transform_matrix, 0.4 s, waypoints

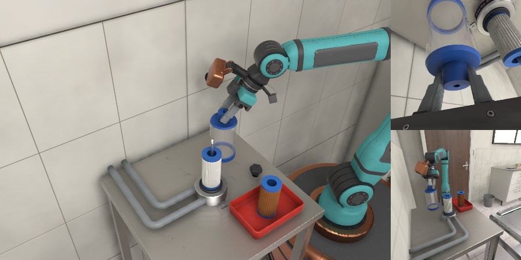R 501 -242 214, 49 -26 -83, 47 88 0, 36. Camera 1077 467 928, -42 -63 -65, -83 56 0
matrix: -0.732 0.474 0.489 0.501 0.395 0.881 -0.261 -0.242 -0.555 0.002 -0.832 0.214; gripper: 0.036

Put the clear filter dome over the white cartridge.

matrix: -0.775 0.350 0.526 0.537 0.288 0.937 -0.199 -0.213 -0.562 -0.003 -0.827 0.388; gripper: 0.000
